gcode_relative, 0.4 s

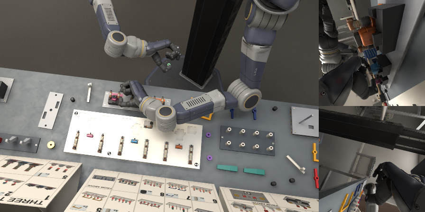R 246 36 93, 1 88 -47, -100 3 4, 19, tips 16 23 107, 17 71 108, 6 44 74, -10 40 66, -21 39 60. L 455 -72 47, 48 -76 -44, 85 53 1, 12, tips 17 -28 107, 18 -65 108, 6 -45 62, -10 -42 56, -22 -42 51. Base. Camera 705 274 1006, -30 -19 -93, -60 80 2

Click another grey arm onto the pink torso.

T1 G91 G1 X0.0 Y0.0 Z0.0 A0.0 B0.0 C0.0 S19.4
T2 G91 G1 X0.3 Y0.2 Z1.1 A0.0 B0.0 C0.0 S0.0
